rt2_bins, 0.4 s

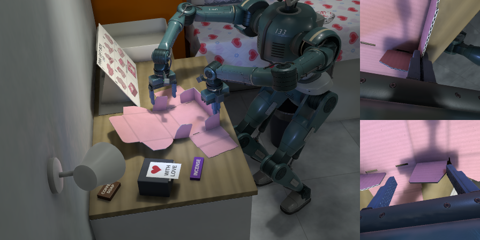R 574 -164 67, 3 -1 -100, 100 -3 3, 96. L 436 51 61, -6 -2 -100, -100 4 6, 3. Base. Camera 1228 1227 1102, -37 -71 -60, -86 51 -7

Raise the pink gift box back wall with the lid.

0 113 127 131 129 129 123 35 128 128 126 127 127 131 255 128 128 128
